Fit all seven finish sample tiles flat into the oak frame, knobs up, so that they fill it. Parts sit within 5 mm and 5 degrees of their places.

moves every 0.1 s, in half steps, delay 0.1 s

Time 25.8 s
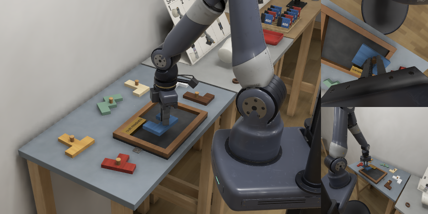C533 R509703535500600501530501405015e543570515

R507536498
R499528501
R500520500
hold
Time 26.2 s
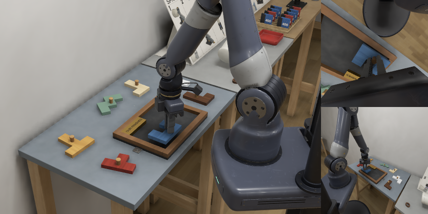C533 R510710534500600500534500406015e537573519

R500502500
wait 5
R500500500
hold
hold
R499502501
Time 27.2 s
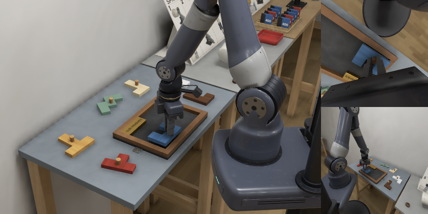C533 R510710534500600500534500406015e537573519

R497502500
R499504499
R500504500
R500506500
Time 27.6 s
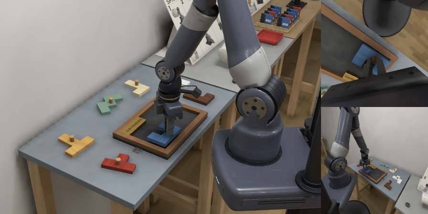C533 R510711534500600500534500406015e535574519

R500508500
R501510499
R501510499
R503508497
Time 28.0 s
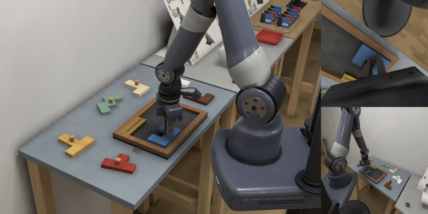C533 R510713534500600500534500406015e533575520

R503508497
R501506499
R501506499
hold
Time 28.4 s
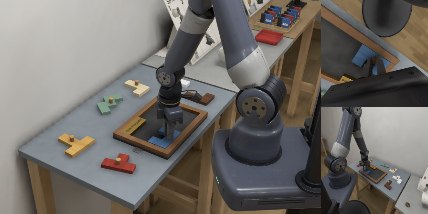C533 R510715533500600500534500406015e532576521

hold
hold
R500502500500500500516
hold
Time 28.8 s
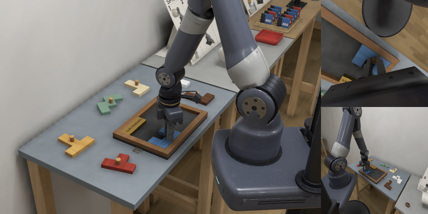C533 R510715533500600500534500406021e531576521

hold
hold
R501488501
R501468501
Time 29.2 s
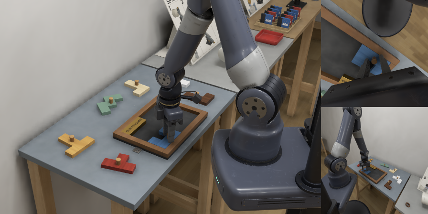C533 R510713534500600500534500406031e532575521

R499456507500500500510
R493458524500502500500
R485468547500504500500
R479478568500506500500
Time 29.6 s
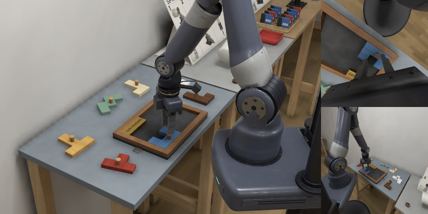C533 R508706539500600500532500405041e540572519

R473488583500506500500
R471496591500508500500
R469500595500508500500
R468500597501508499500
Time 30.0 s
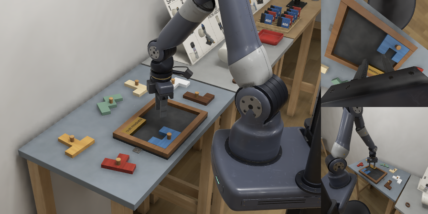C533 R502704558500600499527499404041e537576528

R468500597503508500500
R468500597501508501500
R469500598501508501500
R469500595501508501500
